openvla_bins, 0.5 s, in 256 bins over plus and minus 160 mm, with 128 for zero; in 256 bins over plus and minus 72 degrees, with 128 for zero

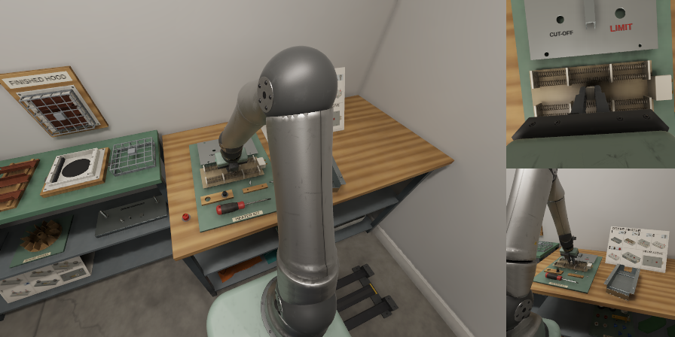R -89 -2 805, -10 37 92, 96 -22 19, 15. Camera 641, 0 -67 -74

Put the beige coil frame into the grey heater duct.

148 107 108 128 121 120 19
